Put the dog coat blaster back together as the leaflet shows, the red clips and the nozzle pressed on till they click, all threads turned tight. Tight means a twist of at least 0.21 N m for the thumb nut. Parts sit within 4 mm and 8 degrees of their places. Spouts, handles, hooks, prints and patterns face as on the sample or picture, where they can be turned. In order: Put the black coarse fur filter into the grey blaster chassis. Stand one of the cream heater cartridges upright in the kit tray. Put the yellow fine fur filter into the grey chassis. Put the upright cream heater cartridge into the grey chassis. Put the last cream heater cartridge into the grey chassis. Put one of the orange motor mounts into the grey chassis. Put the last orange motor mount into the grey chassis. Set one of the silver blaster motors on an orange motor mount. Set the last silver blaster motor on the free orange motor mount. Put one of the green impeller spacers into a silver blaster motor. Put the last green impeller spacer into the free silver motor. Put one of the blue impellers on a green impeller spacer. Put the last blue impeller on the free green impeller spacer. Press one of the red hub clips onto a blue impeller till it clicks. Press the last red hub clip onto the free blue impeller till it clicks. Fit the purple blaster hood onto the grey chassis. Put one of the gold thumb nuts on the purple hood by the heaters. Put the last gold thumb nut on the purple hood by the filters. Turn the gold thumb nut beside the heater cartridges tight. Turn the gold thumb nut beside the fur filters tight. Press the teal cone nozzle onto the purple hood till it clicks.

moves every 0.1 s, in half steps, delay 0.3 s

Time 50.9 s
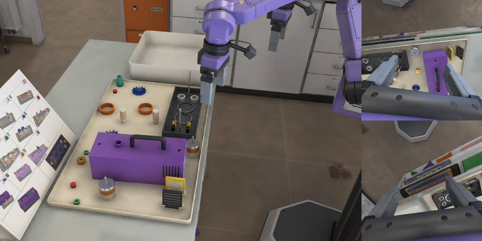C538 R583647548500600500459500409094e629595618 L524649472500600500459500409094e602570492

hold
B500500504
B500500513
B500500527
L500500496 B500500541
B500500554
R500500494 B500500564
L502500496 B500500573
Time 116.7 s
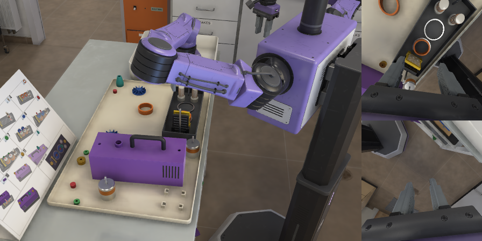C538 R583670614500600500433500574034e664634621 L505680525500600500595500531068e486609444

R496498496 B500500570
R498498498 B500500569
B500500561
B500500548
B500500529
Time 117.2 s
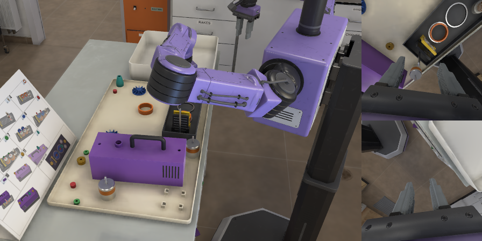C538 R558669606500600500419500559034e637634631 L501680503500600500586500550068e501609421

R502500502
L502500504
R504502504
hold
hold
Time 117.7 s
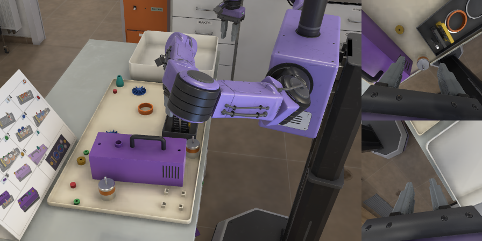C538 R549669602500600500414500551034e624634634 L501680493500600500581500558068e509609411

hold
R488498490
R474498482
R449498463
R423498447500500500537
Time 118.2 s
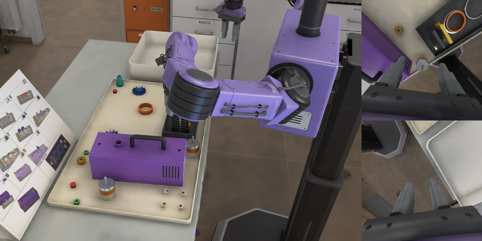C538 R549670602500600500414500551034e624634634 L502680494500600500581500558068e508609412

R401498428
R389500418
R384500414
R382500412
R382500412e357464453
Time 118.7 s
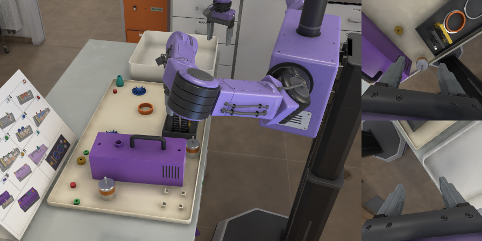C538 R533669591501600500414500551071e605620634 L502680494500600500581500558068e508609412

R382504412e363478445
R384516414
R386532416
R393556422
R401576426
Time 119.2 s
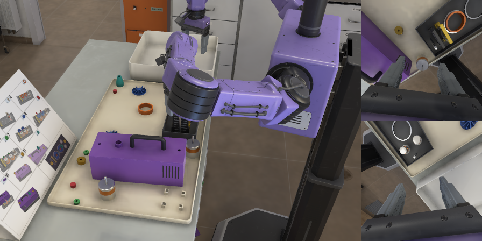C538 R509670573501600500414501551071e575611624 L502680494500600500581500558068e508609412

R409592432
R413600436
R415602438
R415604440
R417602440
